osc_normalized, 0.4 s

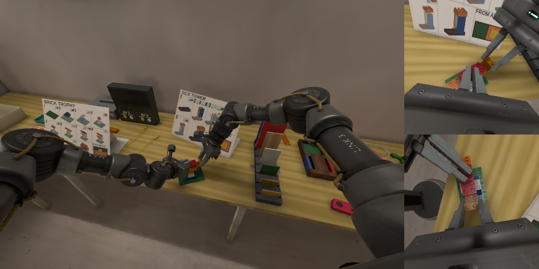R 597 -96 101, -3 44 -90, 100 8 1, 30. L 589 -26 114, 63 -53 -57, -65 -76 0, 6. Base. Camera 129 -15 699, 73 -13 -67, -18 -98 0

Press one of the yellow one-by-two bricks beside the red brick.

[0.007, 0.013, -0.001, 0.000, 0.000, 0.000, 1.00, 0.000, 0.000, 0.000, 0.000, 0.000, 0.000, 0.85, 0.000, 0.000, 0.000]
